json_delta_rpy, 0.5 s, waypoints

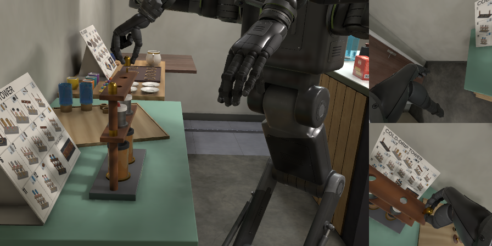R 376 -323 318, 0 0 -100, 72 -69 0, 12, tips 15 31 124, 25 57 126, 6 59 125, -10 43 56, -22 41 51. L 512 200 344, 0 0 -100, -100 0 0, 96, tips 15 12 123, 21 -106 124, 4 -106 125, -13 -107 122, -28 -104 102. Base. Camera 1140 632 528, -70 -65 -31, -69 72 4

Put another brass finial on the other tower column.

{"right": {"position": {"x": -1.0, "y": -0.4, "z": -4.1}, "grip": 0.00, "thumb": {"thumb_x": 1.9, "thumb_y": 13.3, "thumb_z": -4.0}, "index": {"index_x": -1.7, "index_y": -7.0, "index_z": -2.3}, "middle": {"middle_x": -0.2, "middle_y": -5.6, "middle_z": -2.6}, "ring": {"ring_x": -0.3, "ring_y": -0.6, "ring_z": 0.2}, "little": {"little_x": 0.7, "little_y": -0.8, "little_z": 0.3}}, "left": {"position": {"x": 0.0, "y": 0.1, "z": 0.0}}, "base": {"forward": -0.1, "left": 0.0, "turn_left": 0.0}}
